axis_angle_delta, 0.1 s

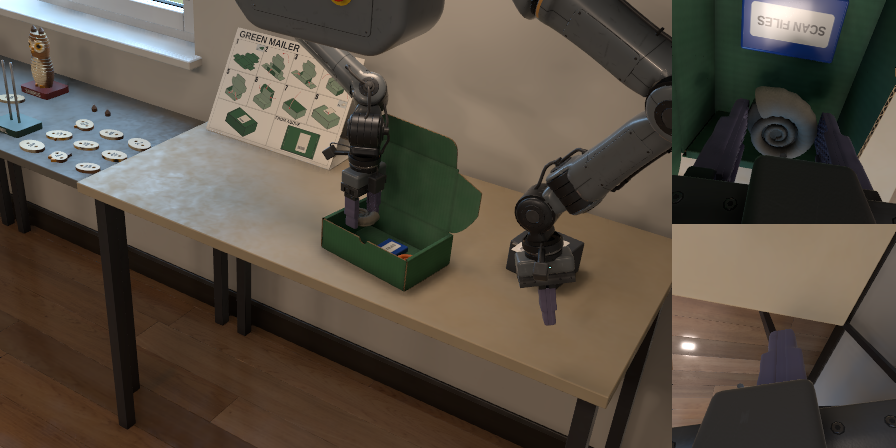R 109 -405 106, 0 -26 -97, 50 -84 22, 0. L 255 78 77, 5 0 -100, -99 16 -5, 58. Base. Camera -1133 -727 973, 73 46 -50, 55 -83 5

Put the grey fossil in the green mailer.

right position: 0.0 0.0 0.0; rotation: 0.97 -0.26 0.02 0.1
left position: 0.1 0.0 -4.3; rotation: -0.67 -0.19 -0.72 0.5; gripper: 4.9
base: 0.0 0.0 0.0
